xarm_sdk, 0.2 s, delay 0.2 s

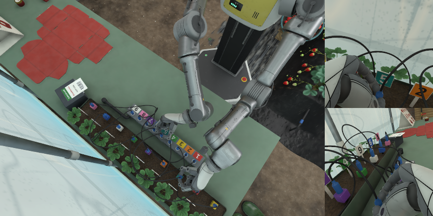R 812 50 883, 75 10 -65, 12 -99 -1, 0, tips 18 41 122, 19 65 124, 7 49 67, -11 47 60. L 903 223 932, 34 -62 -71, -86 -51 3, 0, tips 18 -40 122, 19 -65 124, 7 -48 67, -11 -47 59. Base. Camera 932 191 1817, -23 -23 -95, -63 78 -3
right.set_servo_cartesian([812.1, 50.3, 882.9, -179.2, -49.4, 6.3])
right.set_gripper_position(0)
right.move_thumb(18.0, 40.6, 122.0)
right.move_index(18.5, 65.0, 123.7)
right.move_middle(6.8, 48.5, 67.2)
right.move_ring(-10.9, 47.2, 59.9)
left.set_servo_cartesian([903.0, 223.2, 932.3, 177.4, -45.0, -57.5])
left.set_gripper_position(0)
left.move_thumb(18.0, -40.3, 121.7)
left.move_index(19.4, -64.7, 123.7)
left.move_middle(7.1, -48.3, 66.9)
left.move_ring(-11.0, -47.2, 59.4)
base.move(0.0, 0.0, 0.0)

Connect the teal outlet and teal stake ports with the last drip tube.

right.set_servo_cartesian([812.5, 50.3, 872.8, -179.2, -49.5, 6.3])
right.move_thumb(19.1, 53.1, 117.3)
right.move_index(21.0, 52.9, 118.2)
right.move_middle(6.8, 48.5, 67.3)
right.move_ring(-10.9, 47.1, 60.0)
left.set_servo_cartesian([903.0, 222.8, 920.9, 177.4, -45.0, -57.5])
left.move_thumb(20.0, -52.2, 116.8)
left.move_index(20.9, -53.7, 118.4)
left.move_middle(7.1, -48.3, 67.0)
left.move_ring(-11.0, -46.7, 59.8)
